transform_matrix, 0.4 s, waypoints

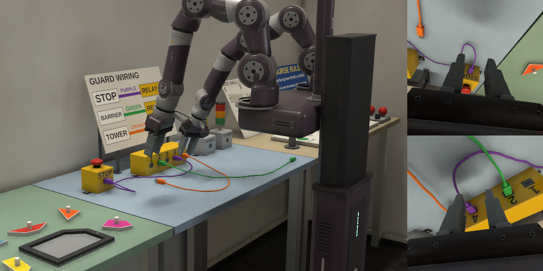R 498 -22 86, 37 7 -93, 28 94 18, 34. L 392 288 168, 32 5 -95, -15 99 0, 34. Base. Camera -800 1648 640, 57 -79 -23, -81 -59 1
right matrix: -0.884 0.283 0.372 0.498 0.329 0.942 0.067 -0.022 -0.331 0.181 -0.926 0.086; gripper: 0.034
left matrix: -0.937 -0.149 0.316 0.392 -0.139 0.989 0.052 0.288 -0.321 0.004 -0.947 0.168; gripper: 0.034
base: 0.000 0.000 0.000

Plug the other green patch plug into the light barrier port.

right matrix: -0.681 0.648 0.341 0.424 0.706 0.705 0.070 -0.126 -0.195 0.288 -0.937 0.090
left matrix: -0.937 -0.149 0.317 0.392 -0.139 0.989 0.054 0.288 -0.321 0.007 -0.947 0.169
